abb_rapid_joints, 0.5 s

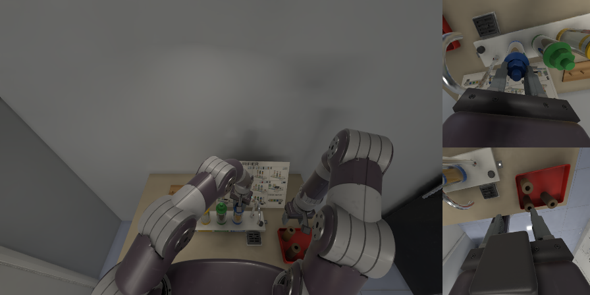R joints 22 27 29 116 -1 8 -21, 333 -304 273, 0 0 -100, 0 -100 0, 59. L joints -37 55 26 66 -1 33 15, 437 -89 206, 0 1 -100, 38 92 1, 37. Torso joints 987. Base. Camera 25 -3 1016, 71 1 -70, 1 -100 0
T_ROB_R: MoveAbsJ [22.5,27.2,29.1,116.1,-1.2,7.7,-21.5], vmax, fine, tool0;
T_ROB_R: g_MoveTo 58.7;
T_ROB_L: MoveAbsJ [-36.5,55.3,26.4,65.7,-0.7,32.9,14.6], vmax, fine, tool0;
T_ROB_L: g_MoveTo 36.8;
Set_torso [987.3];
Set_base [0.0,0.0,0.0];

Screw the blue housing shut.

T_ROB_R: MoveAbsJ [22.2,27.2,29.1,116.0,-1.6,7.8,-20.8], vmax, fine, tool0;
T_ROB_L: MoveAbsJ [-35.9,55.5,26.5,65.5,0.7,33.0,-55.9], vmax, fine, tool0;
T_ROB_L: g_MoveTo 0.0;
Set_base [-0.1,0.0,0.0];
